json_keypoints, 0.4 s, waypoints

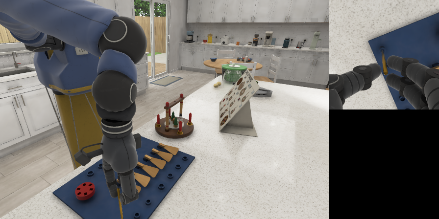R 974 -382 156, -5 -1 -100, -96 26 5, 7, tips 0 -16 176, 15 14 178, -15 14 178. Base. Camera 1274 -556 530, -62 67 -42, 73 68 0
{"arm": {"points": [980.0, -380.9, 276.0, 987.0, -385.5, 155.5, 960.7, -378.5, 156.8], "thumb": [0.0, -16.0, 176.2], "index": [15.2, 13.6, 178.1], "middle": [-15.2, 13.9, 178.0]}, "base": [0.0, 0.0, 0.000]}

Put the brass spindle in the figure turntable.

{"arm": {"points": [980.2, -381.0, 276.3, 983.7, -384.8, 156.0, 964.4, -379.6, 156.9], "thumb": [0.0, -9.8, 176.2], "index": [15.2, 7.4, 178.1], "middle": [-15.2, 7.8, 178.0]}}
